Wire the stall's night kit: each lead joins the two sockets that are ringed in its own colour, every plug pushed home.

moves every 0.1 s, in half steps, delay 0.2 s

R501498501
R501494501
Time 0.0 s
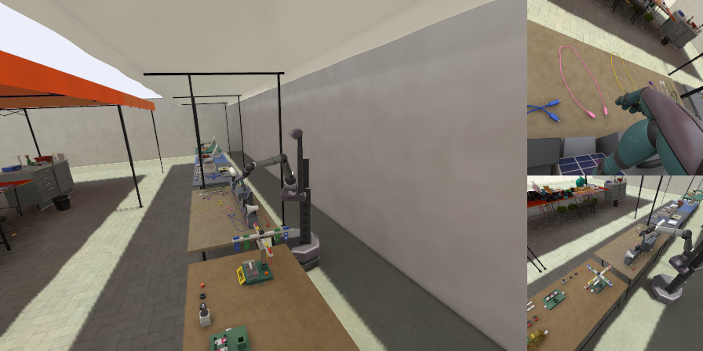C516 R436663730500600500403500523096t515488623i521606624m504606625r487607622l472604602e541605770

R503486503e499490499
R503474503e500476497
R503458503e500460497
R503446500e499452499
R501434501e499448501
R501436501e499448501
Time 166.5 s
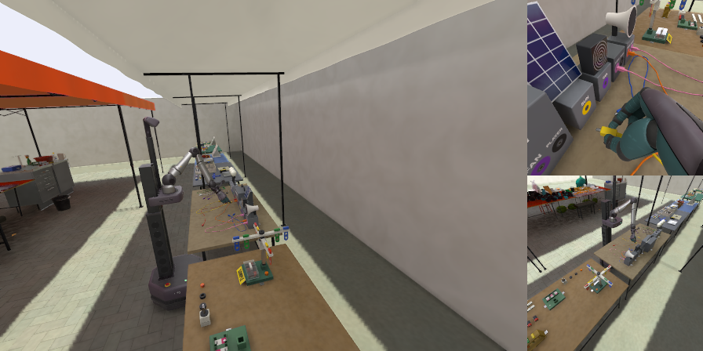C516 R411697731552583521537501407001t515534624i516556625m507545563r490543556l478541551e332577764

R552538483t503519493i504480491
R541528497t501512496i502487495m500501499l500501500
R528518502
Rt501512496
hold
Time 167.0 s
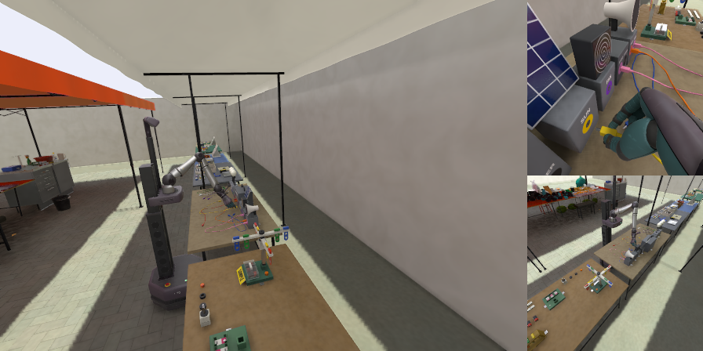C516 R423705725553583518532501405002t516534624i516556625m507545562r490543556l478542551e343589763

hold
hold
R500500497500506500500
R503498497500512500500e491516521
R507498498500514500500
R507498498500514500500
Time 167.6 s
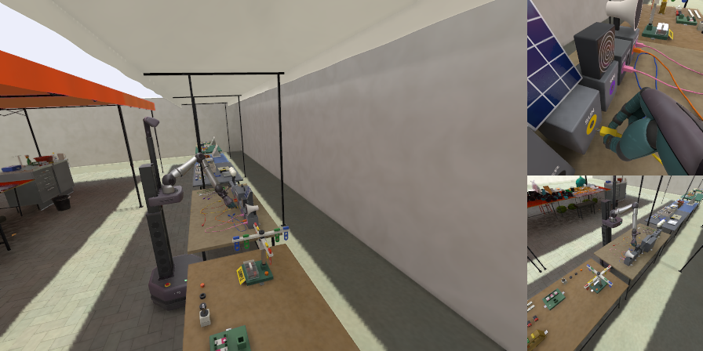C516 R424706725553583518532500405002t516533624i516556625m507546562r490543556l478542551e343591764

R507498498e508498488
R507500498500506500500
R508500500
R508498500
R507498501
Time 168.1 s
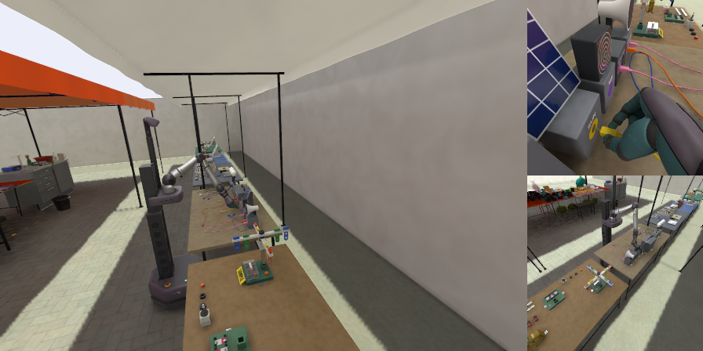C516 R426706725554583513524500403002t516533624i516556625m507546562r490543556l478542551e343592764

R509498503
R509498505t503514496i503486495m500500501
R511498505t503517494i503483493
Rt504519493i503481491
Rt504522492i504478490
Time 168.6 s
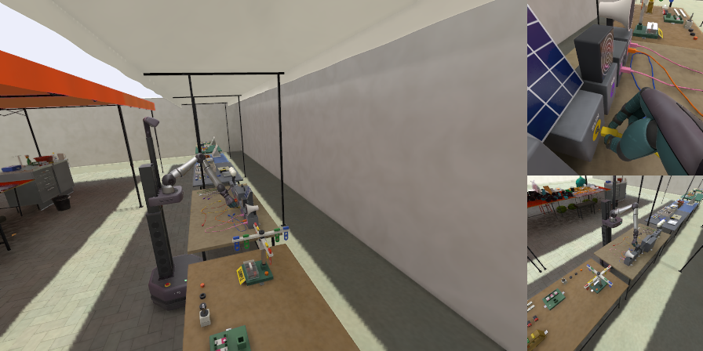C516 R427706726554583513523500403002t515534624i516556625m507546562r490543556l478542551e345592763

Rt505523491i502474487
Rt507526489i497474486
Rt509527489i503474487
Rt510528488
Rt510529487i505473486
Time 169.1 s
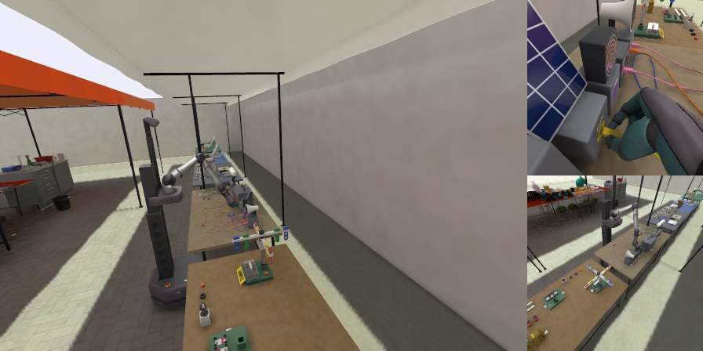C516 R429706726554583513523500403001t512534624i517555625m507546563r490543556l478542551e345592762

R503500500t510530487
R507500501
R511498502i505472485
R514498505
R516500507
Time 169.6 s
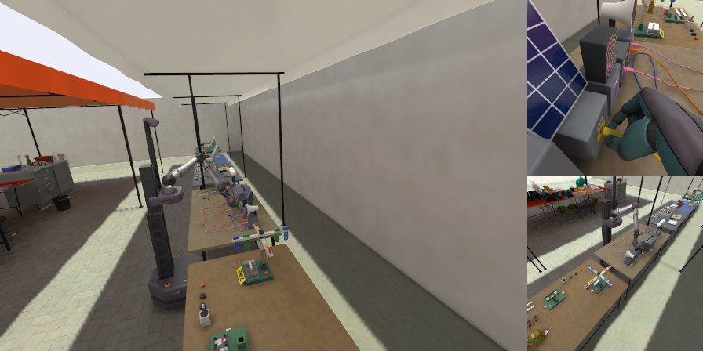C516 R429706726554583513523500403001t513534624i517555625m507546563r490543556l478542551e345592762

R516500507
Rt512530486
hold
hold
R503502500
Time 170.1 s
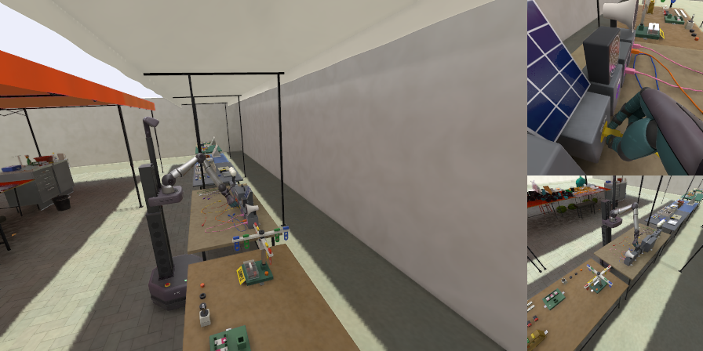C516 R430705727554583513523500403001t512535624i517555625m507546563r490543556l478542551e347591760

R496502493
R496502493t514529487
R496502493
hold
hold
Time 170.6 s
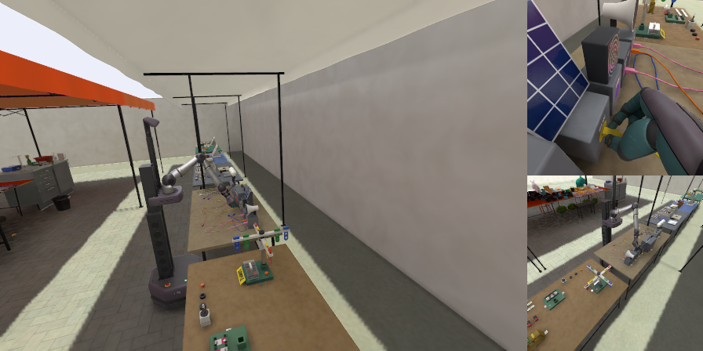C516 R430706726554583513523500403001t514534624i517555625m507546563r490543556l478542551e346592761

hold
Rt506516495i502485494
Rt499500500i500499500
Rt500498500i500502500
Rt501496500i500504500
Rt501492500i499511500m500500502r500499502l500499501
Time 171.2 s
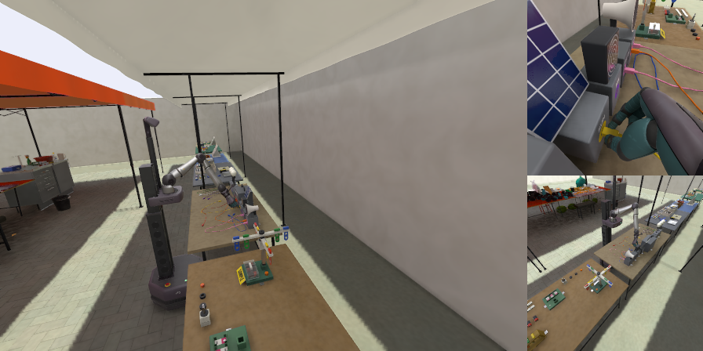C516 R430706726554583513523500403002t514533624i517556625m507546563r490543556l478542551e346592762

Rt501492500i498511500m500498506r500497503l501498505
Rt501496500m500499504r500498506l500499503
R499498499i499503500m500499507r500499504l501498505
Rt500501500l501499504
Rt500501500m499500505r500500502
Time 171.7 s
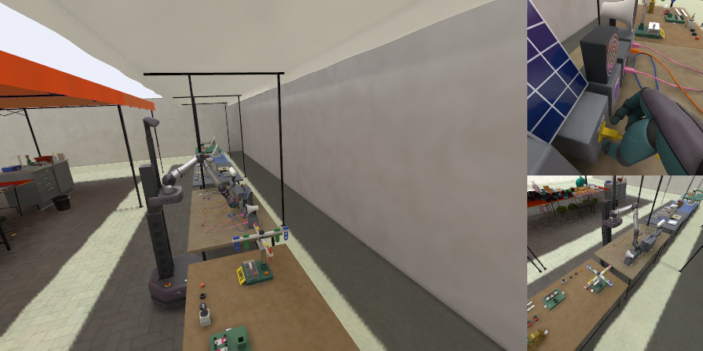C516 R430706726554583513523500403016t515524624i515567625m507544568r490540559l478540554e346592761

R494492497r500500502l500500502
R487482496m500500502r500500502l500500502
R473466497r500500502
R458450501501498499500m500500501r500500502
R440444515501496499500r500500502e443446520
